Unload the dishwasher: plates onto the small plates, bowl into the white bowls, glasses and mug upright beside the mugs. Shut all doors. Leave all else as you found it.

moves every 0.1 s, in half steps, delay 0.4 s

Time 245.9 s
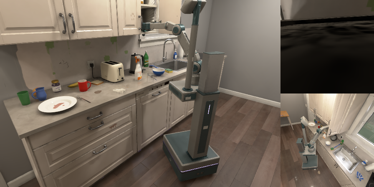C524 R484505752440501580420502440091e586512649

R521496478
R544492454
R561486434
R569488431
R577490430
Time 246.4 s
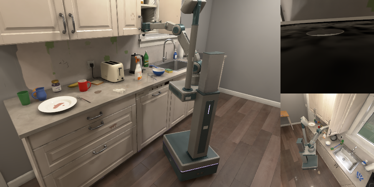C524 R485506751440501580420502440091e587511647

R591488428
R602484425
R600486427499498497500
R581492437505498491500
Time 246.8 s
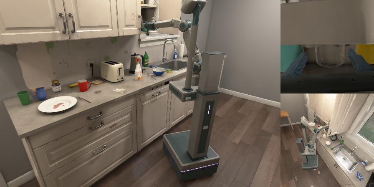C524 R496503739440501580420502440091e598504638

R563502448512498483500
R549524451521500469500
R544546446530502457519
R534570438535502447500
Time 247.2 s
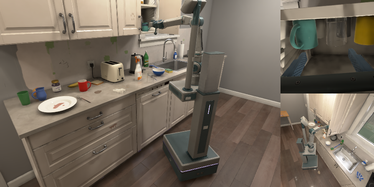C524 R518500722440501580420505440091e622496621

R520590435536502440500
R506602441536506438500
R497606442537512437500
R488606443537514437500
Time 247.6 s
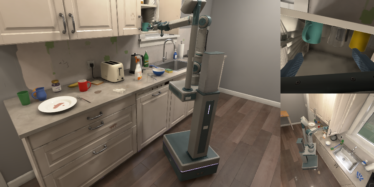C524 R527506713441501580424532444110e631496614

R482606441535512436500
R481604440535506436500
R479602438535502436500
R481600434535496436500
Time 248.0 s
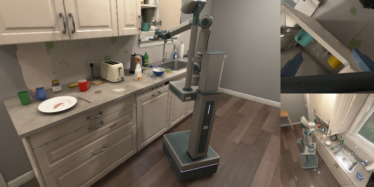C524 R527530698448504585450579466110e632496612

R482600430533492435500
R486598423531490435500
R492594419529488434500
R497592416526484433500
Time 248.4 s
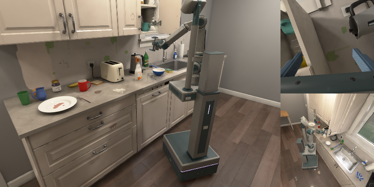C524 R524549687452504588485598487110e623496616

R503592418522484431500
R509590420518486430500e454510492
R512590424514490429500e453512490
R517594426514492429500
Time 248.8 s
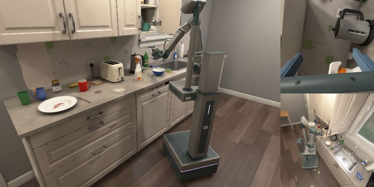C524 R521569671448508585531594511110e611498621

R521598433514494429500
R520598443517494432500
R519596452517496438500
R516590465516498448500
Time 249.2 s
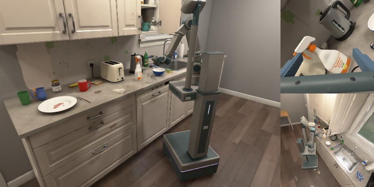C524 R524591652449525582575561528110e598501621

R512580477513498456500
R506562487509498467500
R505544493506498477500
R503524497504500489500
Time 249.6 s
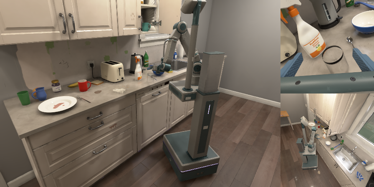C524 R528611642460535584592519535110e578510619

R503508499501500496500
hold
hold
R500500500
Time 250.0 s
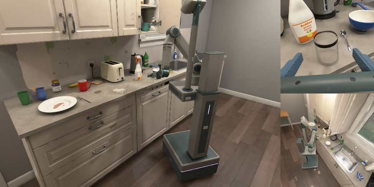C524 R529621640466537586593500537110e567518618

hold
R498504506504500501500
R494512513513500505500
R488524521523500508500
R484530528528500512500
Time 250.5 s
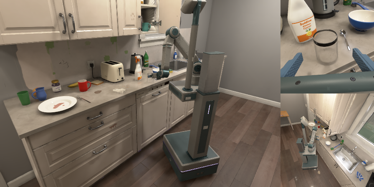C524 R529621640466537586593500537110e567518618

R484530533530498512500
R484530533530498512500
R484528533526498509500e447576482
R483524536521500507500e462560474
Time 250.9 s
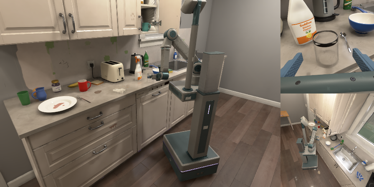C524 R528624643465526590593500537110e557527616

R484518539514500507500e477540481
R486512542507500505500e487524500
R485510543
R485508543
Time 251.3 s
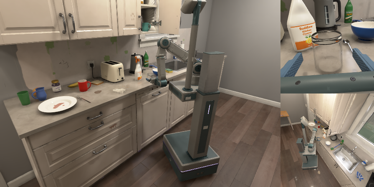C524 R524631650463505593593499537110e546542612

R487506531
R494502517
hold
hold
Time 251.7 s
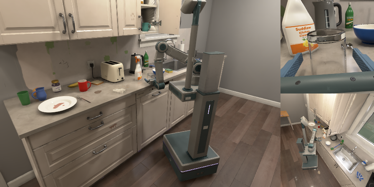C524 R521633658463500593593500537110e544546613

R500500500500500500460
R500500500500500500460
R500500500500500500460
R500500500500500500490
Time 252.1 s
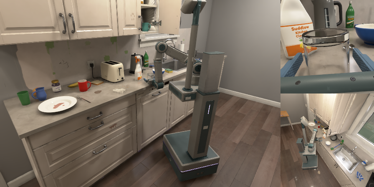C524 R519634662463500593593500537110e544546616

R500500500500500500490
R500500500500500500490
hold
hold
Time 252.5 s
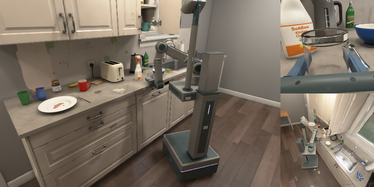C524 R519634662463500593593500537076e544546616

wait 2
R502470494
R504440489
R513414488495500507500
R518408496490502518500
R519412517481504531500
R518424538472504545500
R518442557462504555500
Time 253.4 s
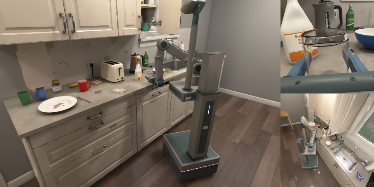C524 R520624660463501593593502537076e550536615

R517454567459502558500
R515456573461500563500
R514452577465498564500
R511446578465496564500
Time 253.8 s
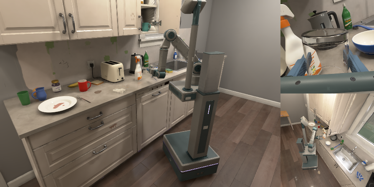C524 R523609665464506593590530533076e562522619

R509436577462496565500
R509426573462496565500
R506416568463496563500
R504406563463496563500
